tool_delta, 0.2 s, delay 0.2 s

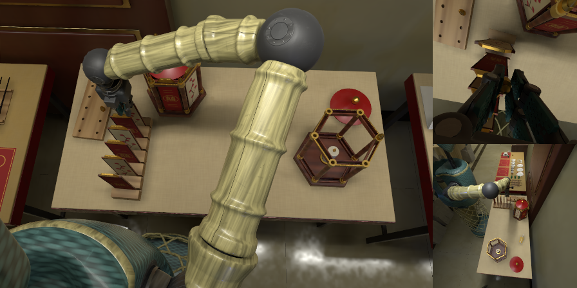R -297 959 474, -1 100 1, 99 1 -13, 13. Base. Camera 1252, -1 94 34, 100 1 0

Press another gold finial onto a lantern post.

R479620499499499500487 B500500500
